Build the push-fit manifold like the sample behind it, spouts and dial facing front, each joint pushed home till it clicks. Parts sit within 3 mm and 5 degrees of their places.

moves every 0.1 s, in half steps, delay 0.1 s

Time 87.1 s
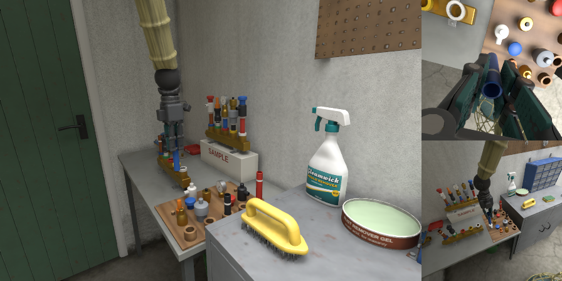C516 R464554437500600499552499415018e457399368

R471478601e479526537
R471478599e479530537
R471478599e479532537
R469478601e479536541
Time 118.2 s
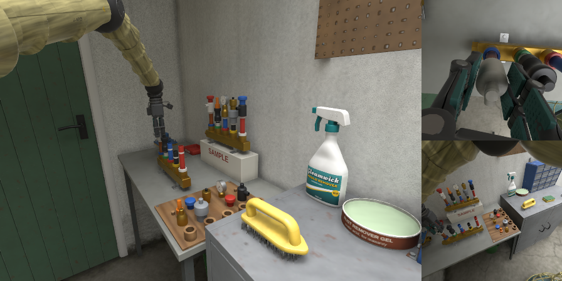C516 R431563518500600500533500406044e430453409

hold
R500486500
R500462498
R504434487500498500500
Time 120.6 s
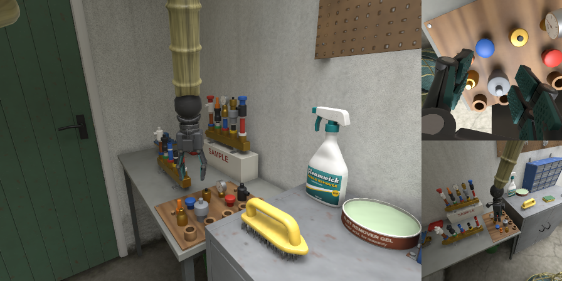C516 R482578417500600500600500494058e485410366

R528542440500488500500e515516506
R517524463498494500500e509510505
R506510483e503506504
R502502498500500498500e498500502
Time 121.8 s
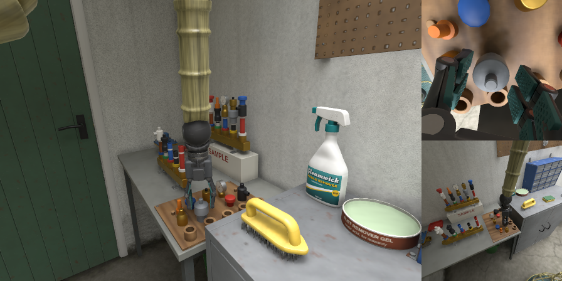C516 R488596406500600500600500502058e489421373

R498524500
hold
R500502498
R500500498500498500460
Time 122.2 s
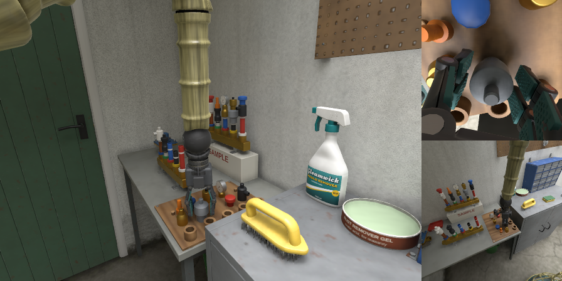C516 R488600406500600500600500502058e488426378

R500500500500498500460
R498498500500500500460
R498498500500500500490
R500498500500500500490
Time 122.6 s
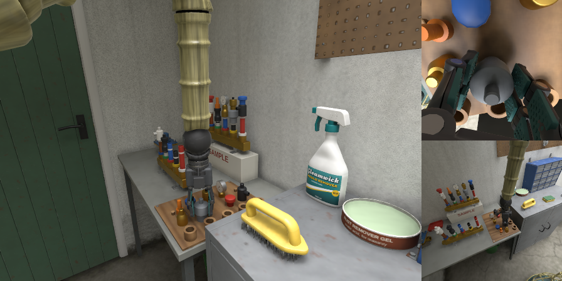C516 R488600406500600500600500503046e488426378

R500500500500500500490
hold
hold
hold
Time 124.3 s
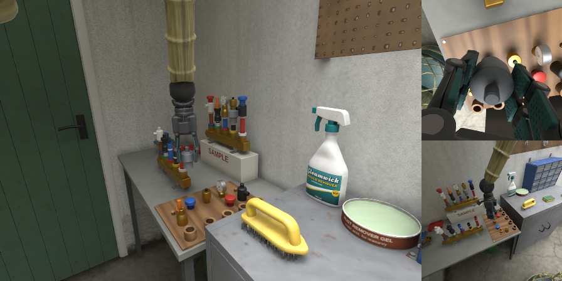C516 R475563434500600500600500503046e484408364

R465442581e478500515
R463456586e476512529
R460474594e472524544
R457490599e469536555
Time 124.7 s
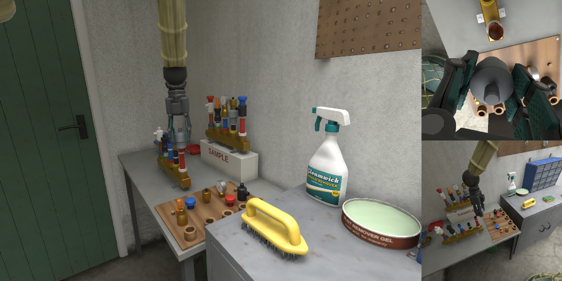C516 R468550452500600500600500503046e480408367

R460518592e468548563
R465538581e470556565
R475550556e479550553
R488550530e489538536
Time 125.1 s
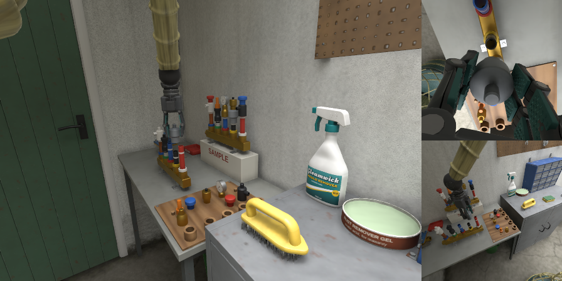C516 R459552472500600499600500503046e473418381

R495532509e496522517
Re501506504
hold
hold
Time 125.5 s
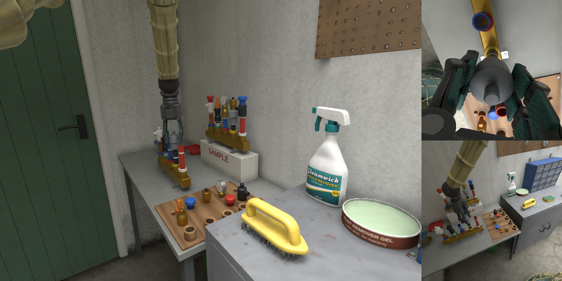C516 R457559476500600500600500503046e471424385

R502512500
R502524502
R502528500
R500526500
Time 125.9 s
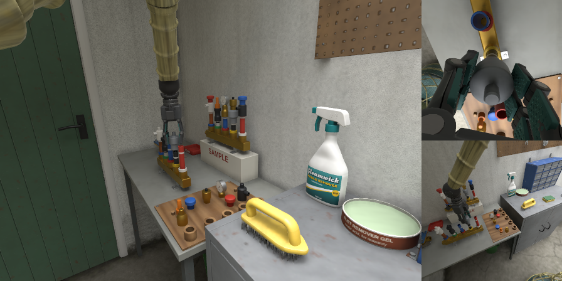C516 R457562476500600500600500503046e471425387

R498528500
R498532500
R500538500
R500540500
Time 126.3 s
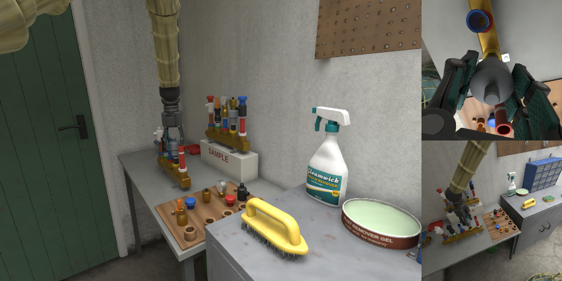C516 R457567476500600500600500503046e471429389

R500540498
hold
hold
R500520498
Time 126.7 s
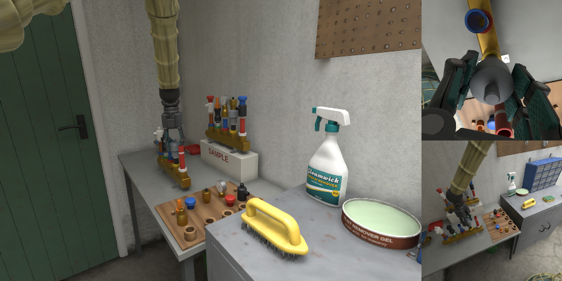C516 R457569476500600501600500503046e470429390

R500502500
R500498500
hold
hold
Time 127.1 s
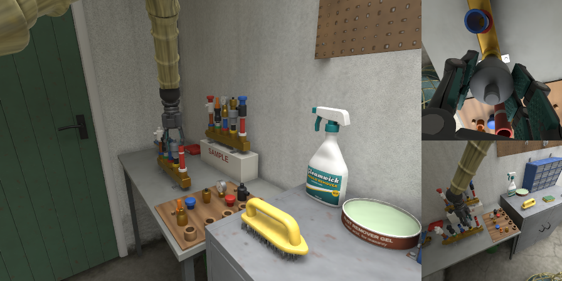C516 R457569476500600500600500503046e470429389

R500496500500500500510
hold
hold
R498500498
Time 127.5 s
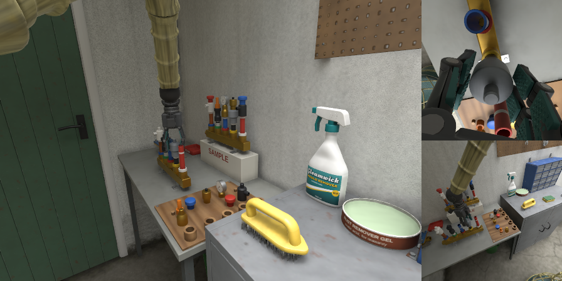C516 R458569476500600500600500503056e470428389

R498490500
R500468500e506484487
R501442490e508464471
R504422471e510446454
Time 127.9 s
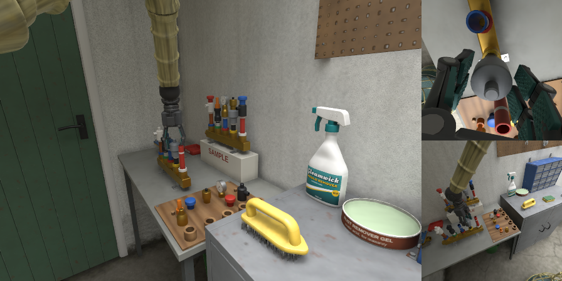C516 R457566476500600500600500503056e471427388

R509428446e513438444
R514452423e518438441
R518488407498502500490e519450447
R519520405e519468459
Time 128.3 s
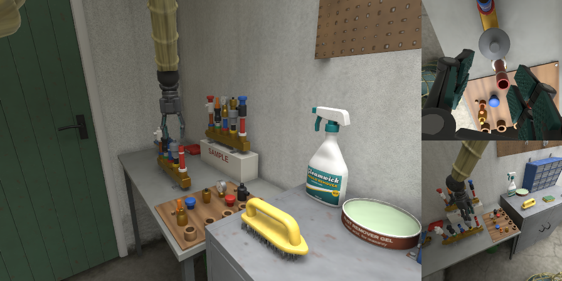C516 R459552465500600501600500503056e474414376

R518540407498500500500
R516548411
R515552413
R515558413
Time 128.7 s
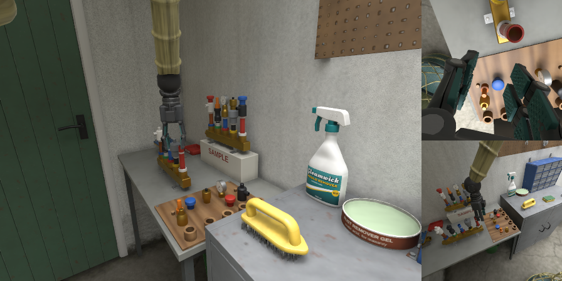C516 R463557447500600501600500503046e477408369

R515560417
R515562419
R515562419
R513562418
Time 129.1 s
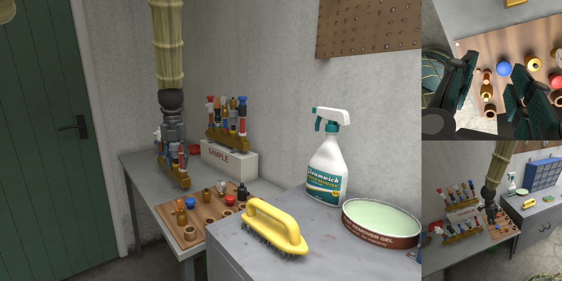C516 R467570429500600500600500503046e477409370

R513560418
R515560419
R513552430
R511540444
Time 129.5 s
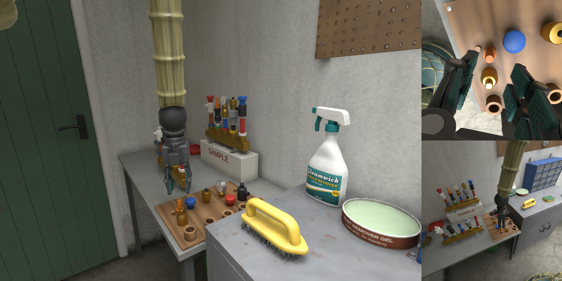C516 R471585409500600500600500502046e475413375

R505524465
R502510486
hold
hold
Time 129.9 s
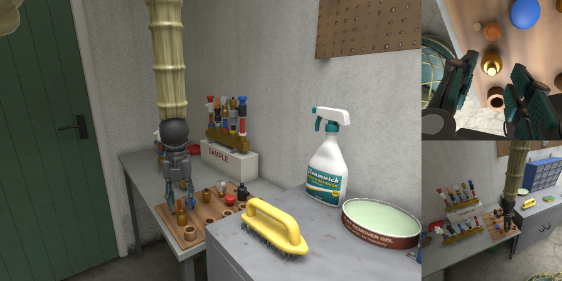C516 R472591401500600500600500503046e473416379

R498516500
R498536500
R500552500
R500556502
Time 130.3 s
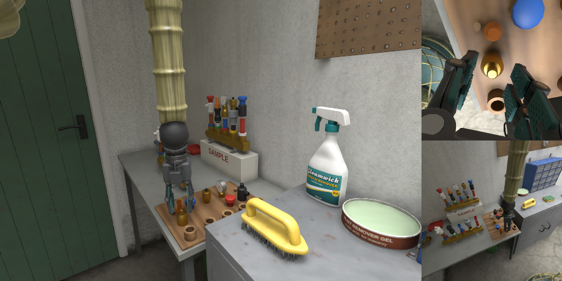C516 R472595401500600500600500502046e472419382

R500548500
R498536498
R498518498
hold
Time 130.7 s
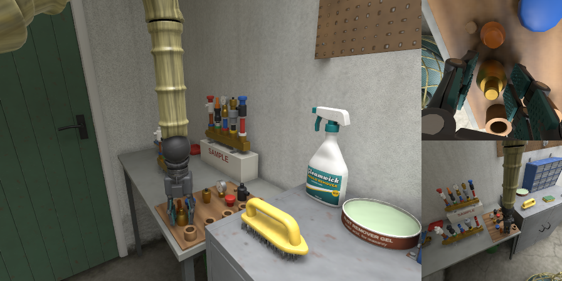C516 R472606401500600500600500502046e470429389

hold
R500500500500500500460
R500500500500500500460
R500500500500500500460
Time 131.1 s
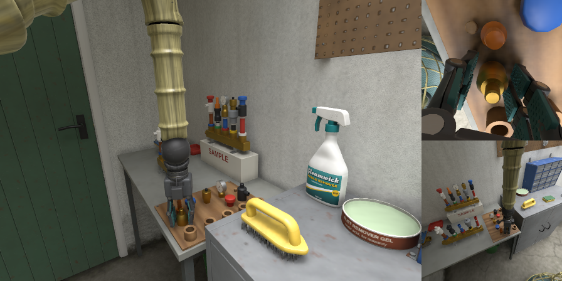C516 R472606401500600500600500502041e470429390

hold
hold
hold
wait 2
R500478500
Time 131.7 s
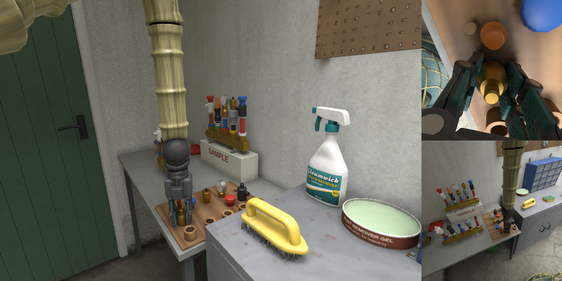C516 R472606401500600500600500502033e470429390

R498452502
R495426511
R493412521e525430434
R488416546e528440436
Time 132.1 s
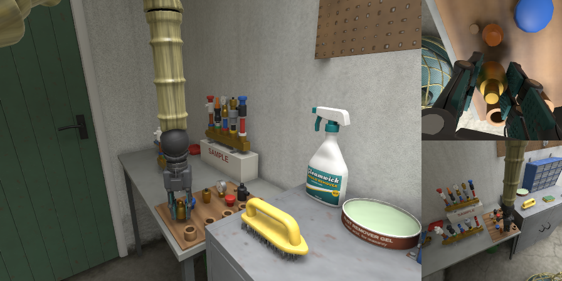C516 R472597402500600500600500502033e471421384

R483428569e524460450
R480436579e518474465
R479434582e512478472
R478436580e509484479
